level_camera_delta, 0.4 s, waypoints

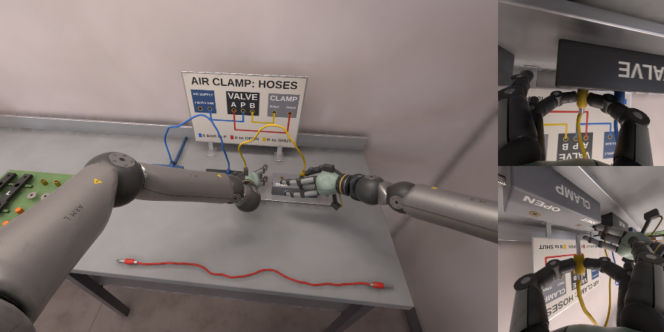R 174 602 545, -61 47 64, -73 1 -69, 9, tips 0 -16 130, 23 77 145, 0 11 131, -23 78 145. L -15 676 623, -4 49 87, -100 0 -5, 11, tips 0 17 128, 23 -78 145, 0 -12 132, -23 -77 145. Base. Camera 741, 0 71 70, 100 0 0

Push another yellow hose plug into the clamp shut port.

R500501500500500500491t500510494i500501500m500483487r500500500 L500500499502500501519t500509500i500487493m500488498r500486492 B500500500
